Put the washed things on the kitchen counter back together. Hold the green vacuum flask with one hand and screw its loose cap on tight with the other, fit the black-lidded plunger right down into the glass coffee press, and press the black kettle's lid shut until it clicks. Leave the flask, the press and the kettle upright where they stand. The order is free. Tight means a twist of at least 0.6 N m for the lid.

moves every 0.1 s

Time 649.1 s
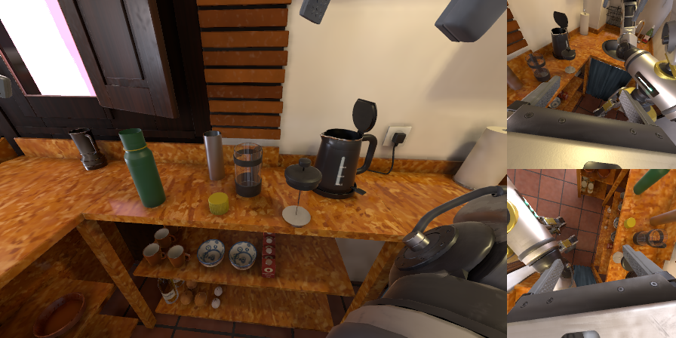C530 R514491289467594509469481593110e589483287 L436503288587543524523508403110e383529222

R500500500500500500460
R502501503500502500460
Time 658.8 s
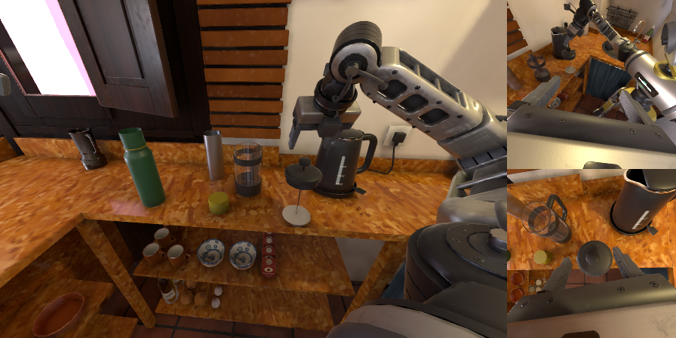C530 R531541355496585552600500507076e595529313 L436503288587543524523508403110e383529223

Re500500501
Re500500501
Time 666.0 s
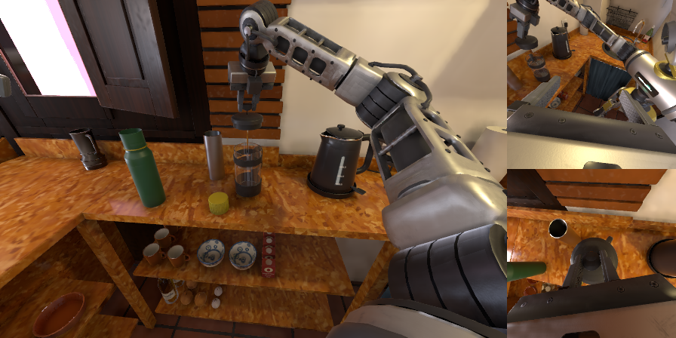C530 R492528391486585551597500526030e558513335 L436503288587543524523508403110e383529223

R499545502
R500541501
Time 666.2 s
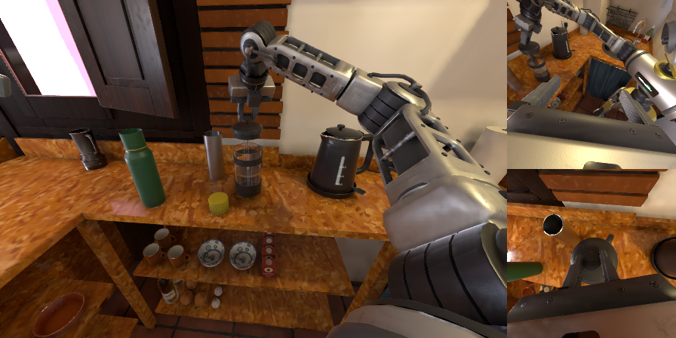C530 R492534392486585551597500526030e560516335 L436503288587543524523508403110e383529223

R500536501e506508500
R500531501
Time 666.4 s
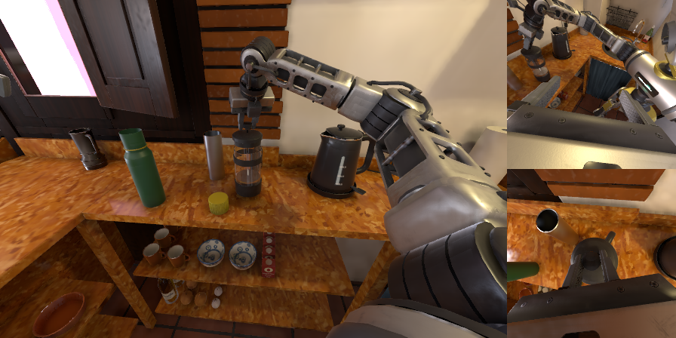C530 R492540391486585551596500526030e562518335 L436503288587543524523508403110e383529223

R500526501
R500521501
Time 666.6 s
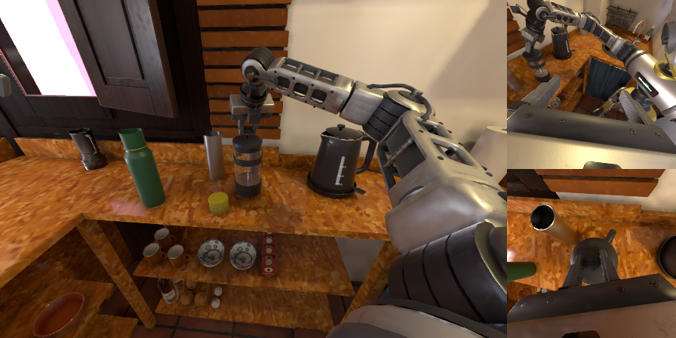C530 R492546392486585551596500526030e563519335 L436503288587543524523508403110e383529223

R500515501
hold
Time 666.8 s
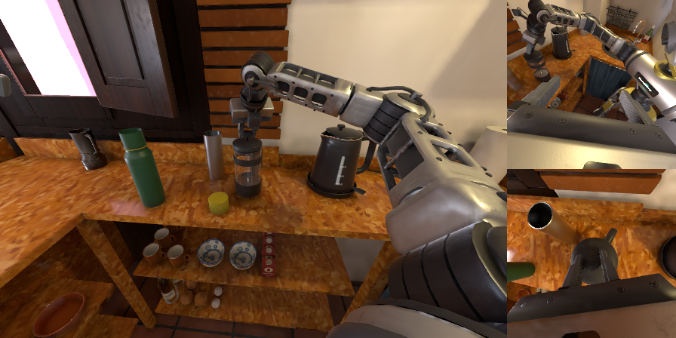C530 R492547392486585551597501526030e563520335 L436503288587543524523508403110e383529223

hold
hold
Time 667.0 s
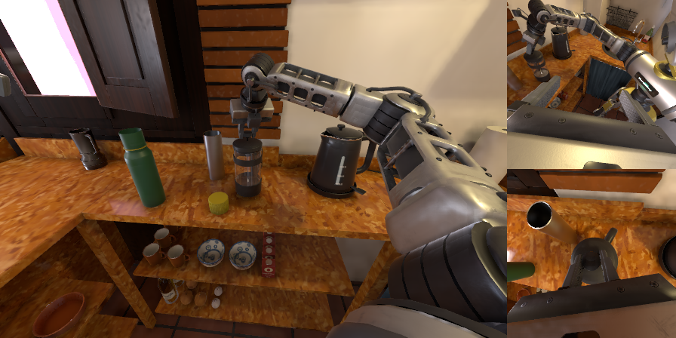C530 R492548392486585551597501526030e563520335 L436503288587543524523508403110e383529223

R500510500
R500513500
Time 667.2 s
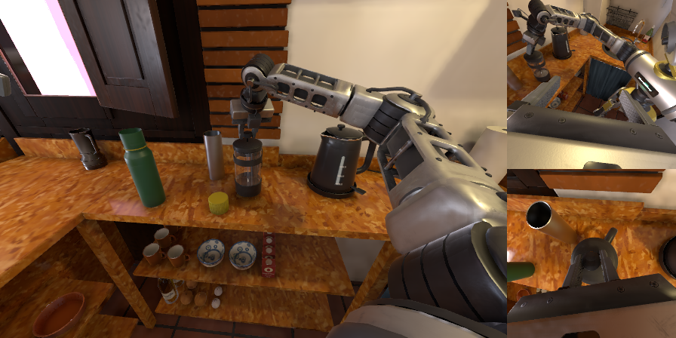C530 R492548392486585551597501526030e563520335 L436503288587543524523508403110e383529223

R500514500
R500513500
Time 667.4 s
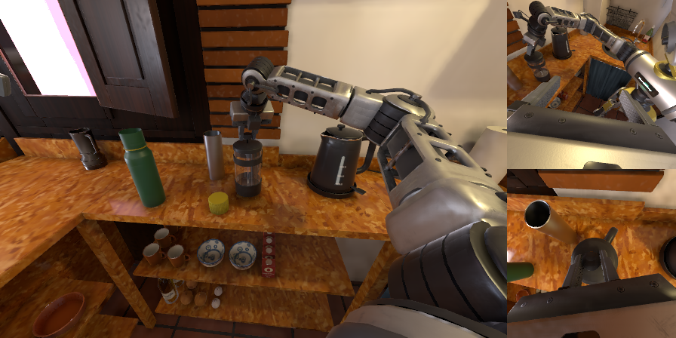C530 R492549392486585551597501526030e563520335 L436503288587543524523508403110e383529223

R500512500
hold
hold
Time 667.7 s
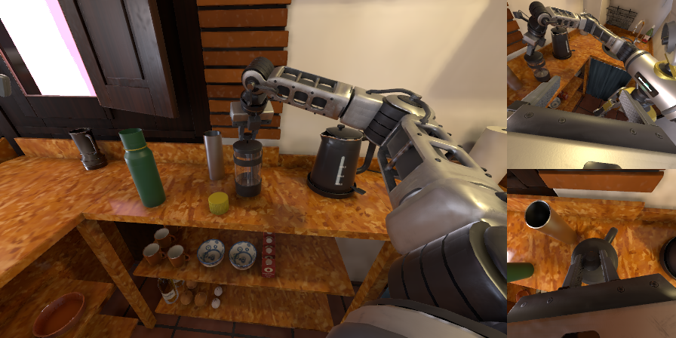C530 R492549392485584552597501526030e564521335 L436503288587543524523508403110e383529223

R500506500 L498504506500498500500
R500501500498500499534 L497509512500495499500
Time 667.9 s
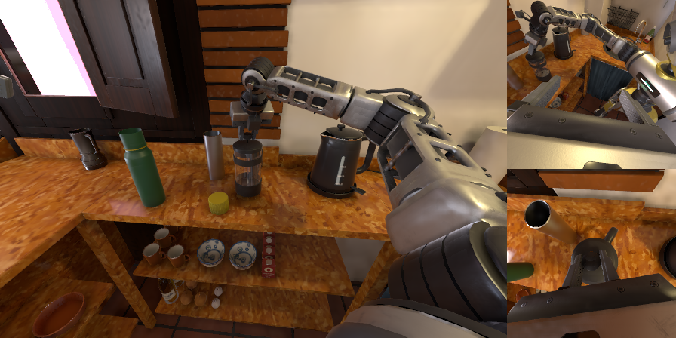C530 R492549392486585551597501526030e563520335 L436504289587543526525508403110e383529223

R500500500 L494516521501490498500
R500498500499500499540 L492522527501486498500
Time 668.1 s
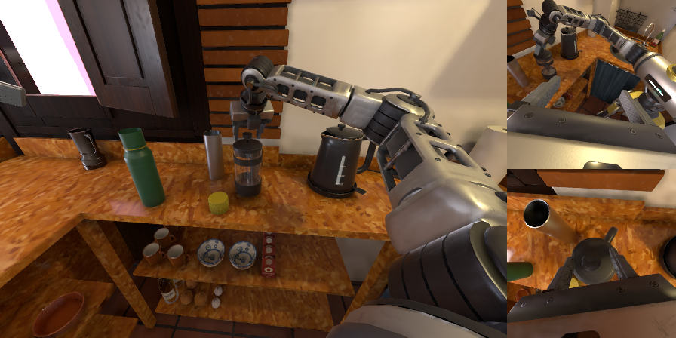C530 R492549391486585550597500526064e563520334 L435506292586541531530508405110e383531221

R500492499499500499515 L491526531501483498500
R500485498 L490528533502482498500
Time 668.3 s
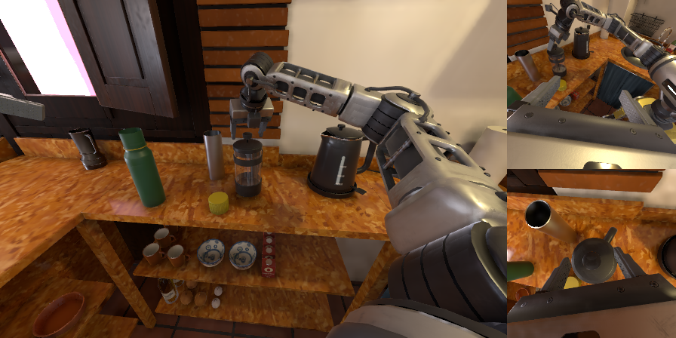C530 R492548391487586550597500526079e563520335 L433512299582540541542508409110e382535220

R500476497500499500500 L489528534502482498500
R498471497500497499520 L489529534502482497500
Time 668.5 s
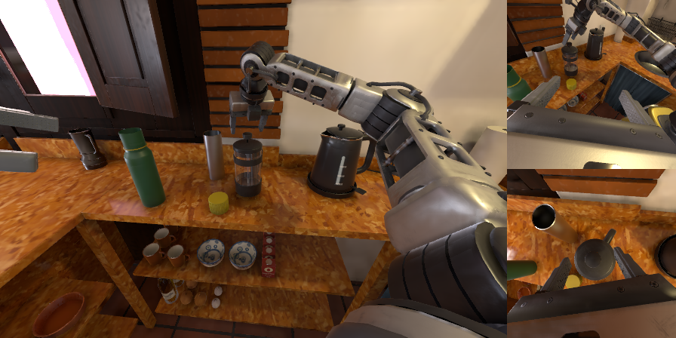C530 R492541391486586550596500527093e562518334 L430519308575537555556509418110e382538219

R493477499500492497500 L489528534502482497500
R488490503499487496500 L488528533502482498500
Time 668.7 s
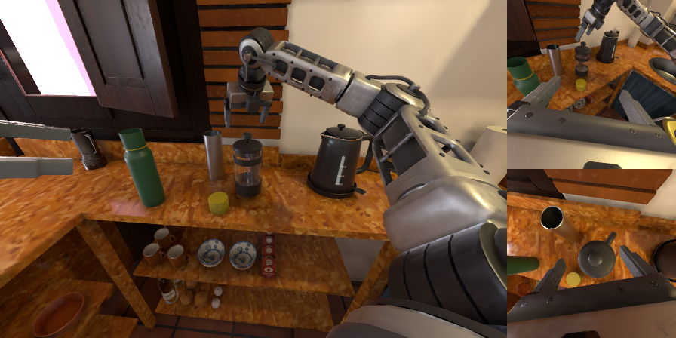C530 R490537391485586548594497534099e560516335 L428526316567535565567509426110e382542218

R483500505499484495500 L489528533501483498500
R482506505499482495500 L489528532501483497500
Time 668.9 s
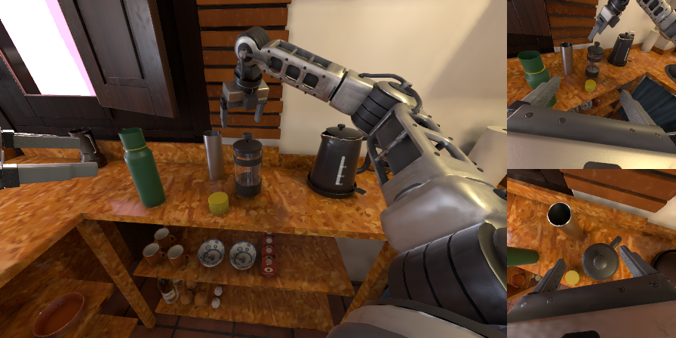C530 R486537392482587545589494546099e557515335 L426532323559534573576508435110e382544218

R481508503499482495500 L488529533502482497500
R482509501499482495500 L488528533502481498500
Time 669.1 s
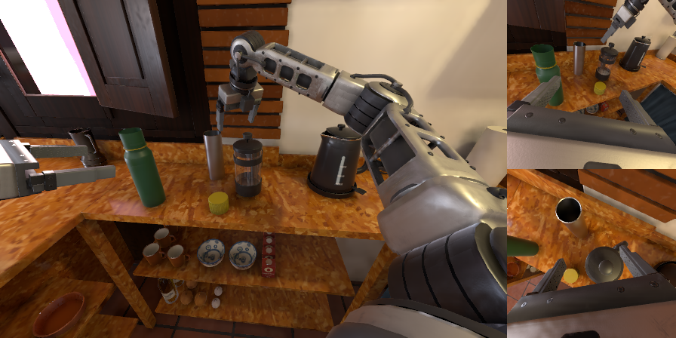C530 R482539392480588542582492557099e554515336 L423538330549531581584507446110e383546219

R482510498499482494500 L488528533501482498500
R483511496499482494500 L488528532502482498500
